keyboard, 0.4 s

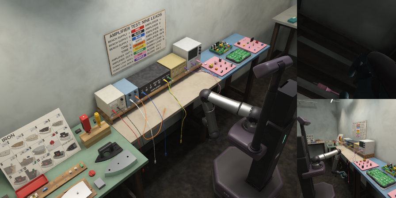R 428 1642 1609, 54 23 81, -83 -1 56, 18, tips 17 24 106, 17 70 107, 7 44 74, -10 40 66, -21 39 59. Base. Camera 2113, -4 65 76, 100 6 0

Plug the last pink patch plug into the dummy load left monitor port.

> f1
